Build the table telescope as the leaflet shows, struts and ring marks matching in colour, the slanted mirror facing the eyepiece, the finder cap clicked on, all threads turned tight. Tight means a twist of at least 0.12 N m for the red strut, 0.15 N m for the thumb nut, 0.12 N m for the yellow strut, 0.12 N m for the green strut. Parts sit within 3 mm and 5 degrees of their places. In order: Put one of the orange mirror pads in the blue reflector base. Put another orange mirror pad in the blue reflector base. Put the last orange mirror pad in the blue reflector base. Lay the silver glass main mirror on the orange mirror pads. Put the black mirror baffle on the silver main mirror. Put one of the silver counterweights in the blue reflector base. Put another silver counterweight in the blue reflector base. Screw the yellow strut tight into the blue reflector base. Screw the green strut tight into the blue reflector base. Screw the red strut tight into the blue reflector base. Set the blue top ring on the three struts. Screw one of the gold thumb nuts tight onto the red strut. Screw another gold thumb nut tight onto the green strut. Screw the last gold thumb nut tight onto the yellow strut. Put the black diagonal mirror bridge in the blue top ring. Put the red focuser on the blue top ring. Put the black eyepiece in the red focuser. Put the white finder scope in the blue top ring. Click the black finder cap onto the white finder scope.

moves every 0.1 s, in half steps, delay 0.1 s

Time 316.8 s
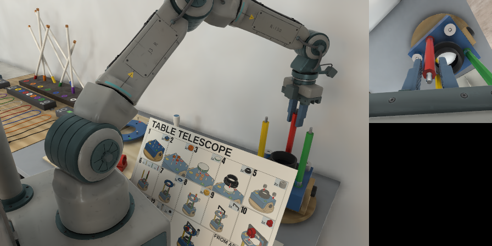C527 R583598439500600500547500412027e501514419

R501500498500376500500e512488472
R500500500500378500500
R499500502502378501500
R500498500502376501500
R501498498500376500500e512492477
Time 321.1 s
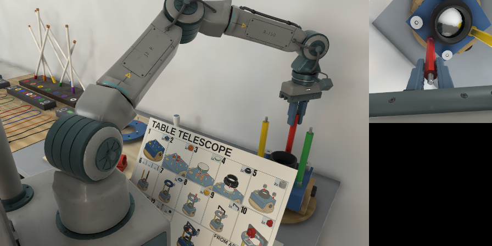C527 R583598439500600501403500476018e497524430

R498500499499622502500
R498500499499624502500e498532521
R498500499499624502500
R498500499499624502500
R498500499499616502500
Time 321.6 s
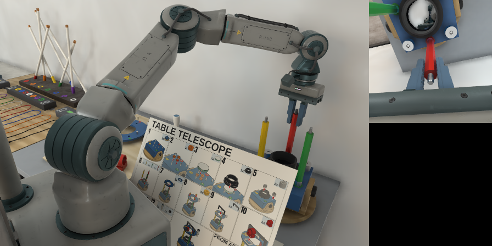C527 R583598439500600501436499577018e496531436

R500500500499574502500e502520510
R500500500499528502500
hold
hold
R498500499499452502510
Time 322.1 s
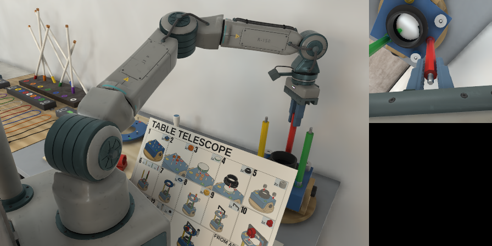C527 R583598439500600501486499599018e495535438

R498500499499402502509
R498500499499380502500e506478485
R500498500500380500500
R500500500502380501500
R501500498502380501500e507476481
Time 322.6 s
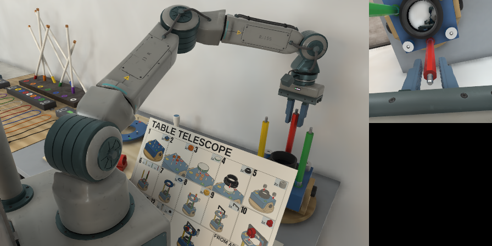C527 R583599439500600500421500561027e496530435

R501498498500380500500
R500500500500380500500
R500498500500380500500
R501500498500380500500e507478479
R500500500500380500500
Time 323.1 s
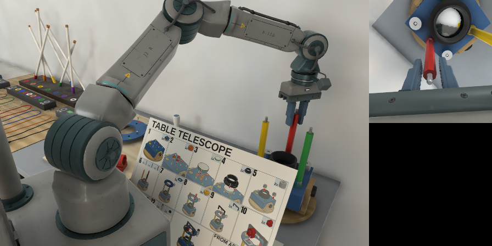C527 R583598438500600500409500458027e497523429

R500500500499380502500
R500498500500380500500
R501500498500382500500e507480477
R500500500500380500500
R500500500499380502500
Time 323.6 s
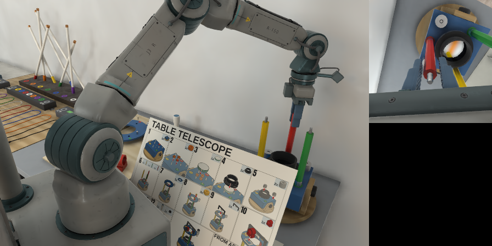C527 R583598438501600500495500400027e499517423

R500498500502380501500
R500498500502388501500e510486476
R500500500500428500500
hold
R499500502500496500500
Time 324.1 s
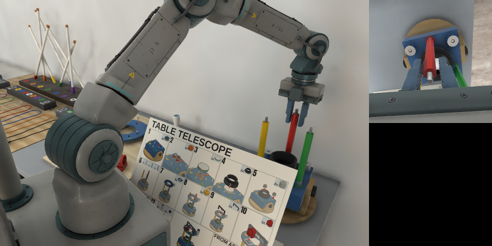C527 R583598438501600500579500439027e502513417

hold
R500500500500500500481
hold
hold
hold
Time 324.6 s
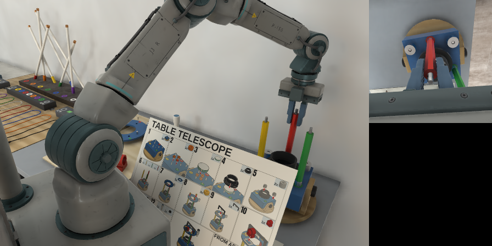C527 R583598439501600500580500440018e502513417

R500500500500508500500
R500500500500546500500
R498502499500586500500
R498502499498606499500
R500500500498610499500
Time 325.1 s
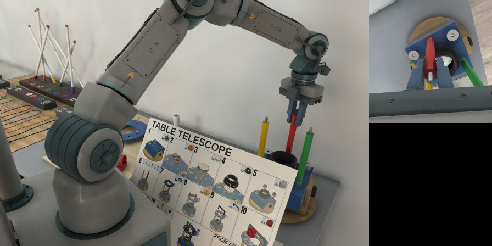C527 R583598439501600500550500413018e501514418

R501500498500612500500e489522530
R501500498498606499500
R500500500498582499500
R501500498498556499500
R501500498498540499500
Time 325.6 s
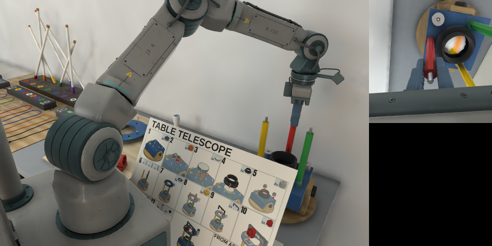C527 R583598439501600500465500406018e499518425

R501500498498538499500
R499500497498538499500
R499500497498538499500
R501500498498536499500
R501500498497536501500e497516514
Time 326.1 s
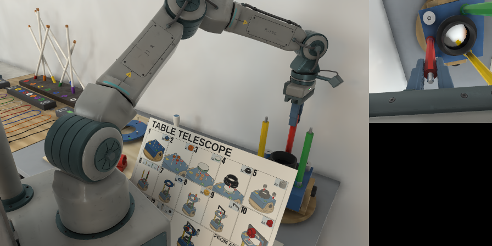C527 R583598439501600500435501424018e498520427

R499500497497538501500
R498500499498538499500
R499500497498538499500
R501500498497538501500
R499500497497538501500
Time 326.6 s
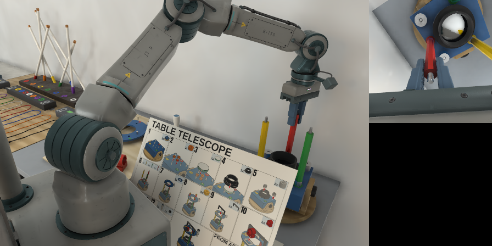C527 R583598439500600500413500450018e497522429

R499500497497538501500
R499500497497538501500
R499500497497536501500
R499500497497536501500
R499500497497538501500e498514513
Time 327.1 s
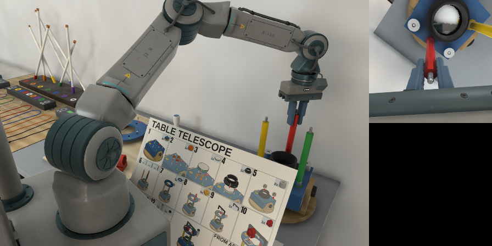C527 R583598439500600500402500483018e497524431

R498500499497538501500
R498500499497538501500
R499500497499538502500
R499500497499538502500
R498500499497538501500
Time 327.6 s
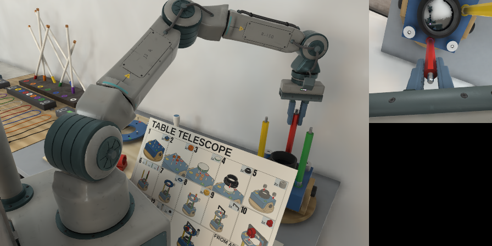C527 R583598439500600500402500517018e497527433

R498500499497536501500
R499500497499528502500
R500500500500490500500
hold
hold
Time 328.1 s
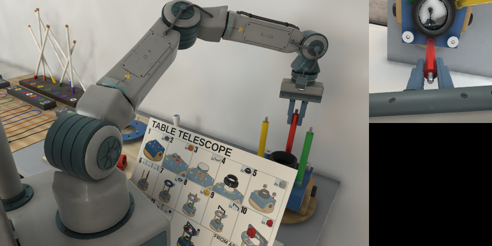C527 R583598439500600499405500531018e497528434

hold
hold
R500500500500508500500
R500500500500516500500
R500500500500514500500
hold
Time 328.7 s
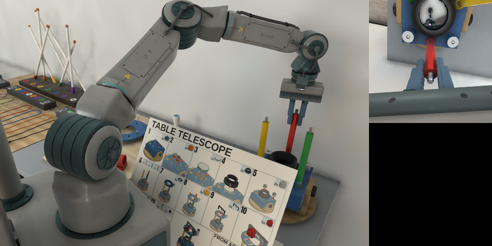C527 R583598439500600499406500535018e497528434

hold
R500500500500502500510
R500500500500502500508
hold
hold
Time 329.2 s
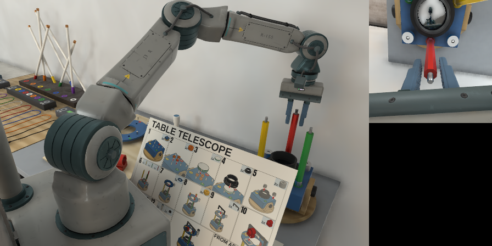C527 R583599439500600499407500537027e497528434

R498494499
R498474499
R500448500
R501432498
R501432498e497480487
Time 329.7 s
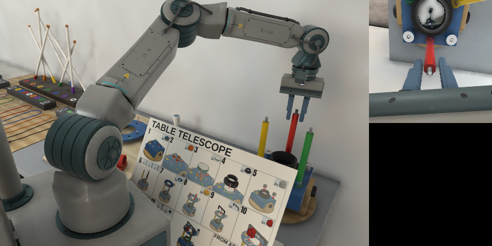C527 R583593439500600499407500538026e496526433

R500458500e498490495
R499484502e499498497
hold
hold
R485482508500500500540
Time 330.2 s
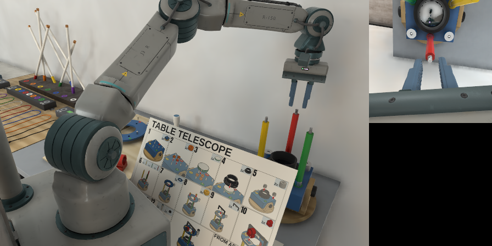C527 R583584439500600499407500538026e496523431

R463468519500494500540
R433474535500474500540
R414496546500452500500
R404516552500440500500e412466513
R401526553500438500500e414472510
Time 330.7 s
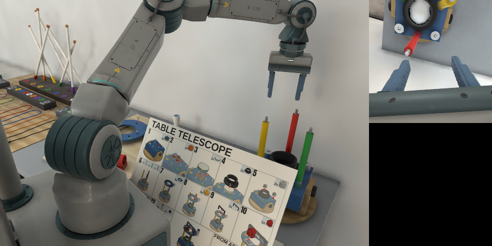C527 R571580445500600500402500520068e484516432

R401530553500438500500e420474502
R402534551501438503500e428476496
R403536549501440503500
R405540550500440500500
R405542553500438500500
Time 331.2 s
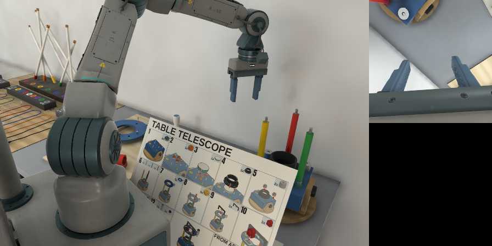C527 R545588459500600500407500464068e464509432

R405542550500438500500
R407544549502440501500
R406544548501440503500e456498498
R407546549499438502500
R406548551500438500500
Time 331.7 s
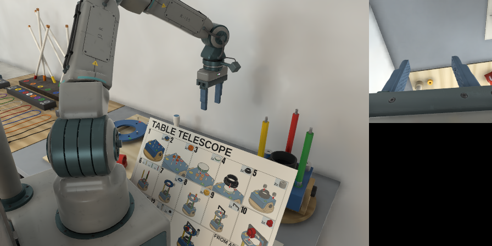C527 R520599472500600501440500420068e451507431

R407548549500438500500
R408548547502440501500
R407548549502440501500
R408548547500438500500
R407550549499438502500e471526517
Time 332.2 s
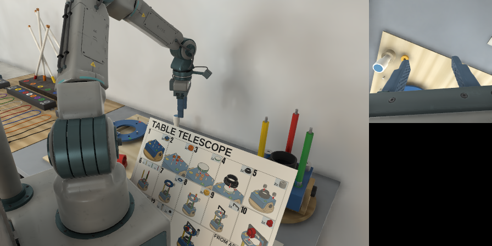C527 R495612486500600501492501400068e443508432

R409552550501440503500e472530519
R410552548502440501500
R410552548502438501500
R411554546500438500500
R413554547500440500500
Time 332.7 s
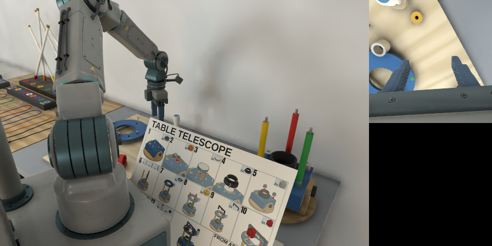C527 R471626498499600500547501412068e436516437

R416552545500446500500
R424550539501454503500
R442544531501472503500
R460534520
R479518510
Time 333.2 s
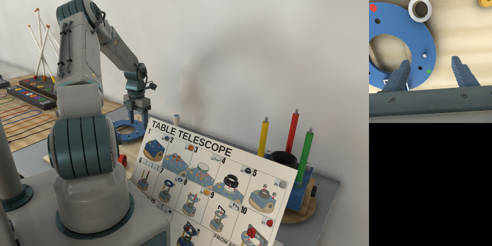C527 R450639509499600500580501441068e431527443

hold
hold
hold
R500500500
hold
R504510500501500498500
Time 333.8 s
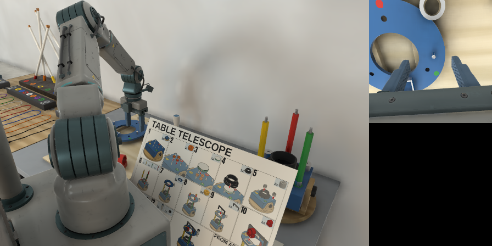C527 R448642511498600500580501441068e430529444

R508528502502498496500e491520509
R508540502
R504540502
R502528501
hold
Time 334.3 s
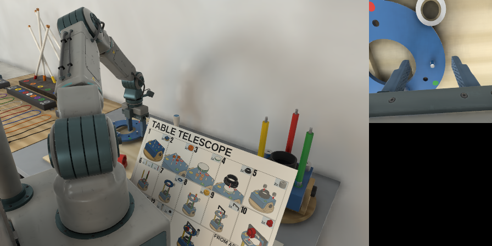C527 R449649511500600500581500441068e429534446

R500502500
hold
hold
R501500498500500500470
hold
hold
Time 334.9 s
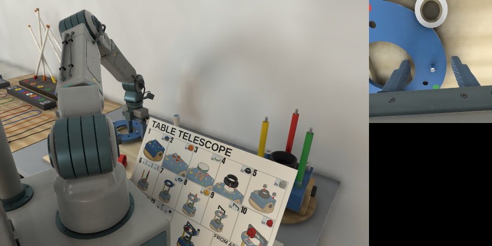C527 R449651511500600501581500441060e429535447

hold
R503486499
R505460496
R521440486
R546432467
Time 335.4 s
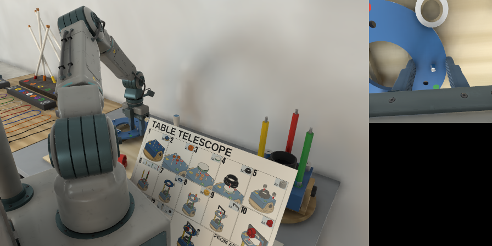C527 R450646510500600501581500441048e429533446

R569436454
R577438447500498500500
R578440445e534442466
R578442444
R580444445
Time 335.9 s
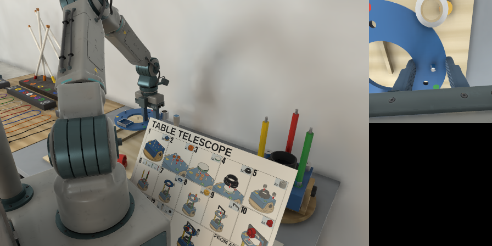C527 R468629498501600501582500442048e437516437

R582444445500500500500
R582444445500498500500
R580446445
R580448445e534464464
R583448444e534468464
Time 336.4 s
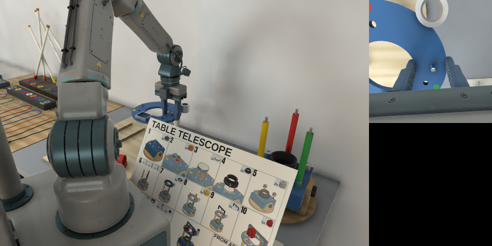C527 R490615483501600501582500443048e448504427

R581450443500498500500e536470465
R583450444e536472465
R581450443e536476465
R583450444e535480466
R583450444500498500500e534484468
